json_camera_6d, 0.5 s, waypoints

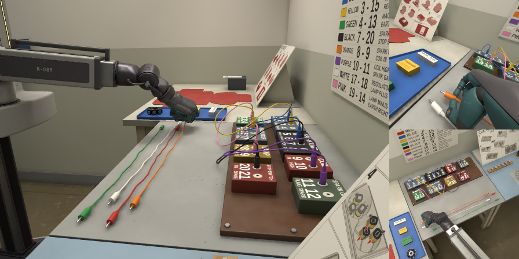R -31 -27 1075, 2 77 64, 100 -2 0, 0, tips 18 37 104, 19 58 104, 6 33 77, -8 28 70, -16 30 61. Base. Camera 314, -2 -95 -30
{"arm": {"position": [-0.031, -0.027, 1.075], "rotation": [-0.010, -0.640, 0.768, 1.000, -0.021, -0.004], "gripper": 0.000, "thumb": [0.018, 0.037, 0.104], "index": [0.019, 0.058, 0.104], "middle": [0.006, 0.033, 0.077], "ring": [-0.008, 0.028, 0.070], "little": [-0.016, 0.030, 0.061]}, "base": [0.000, 0.000, 0.000]}

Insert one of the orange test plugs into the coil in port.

{"arm": {"position": [-0.031, -0.031, 1.074], "rotation": [-0.010, -0.642, 0.767, 1.000, -0.020, -0.004], "gripper": 0.000, "thumb": [0.018, 0.041, 0.102], "index": [0.020, 0.053, 0.101], "middle": [0.007, 0.033, 0.074], "ring": [-0.008, 0.029, 0.067], "little": [-0.016, 0.031, 0.061]}, "base": [0.000, 0.000, 0.000]}
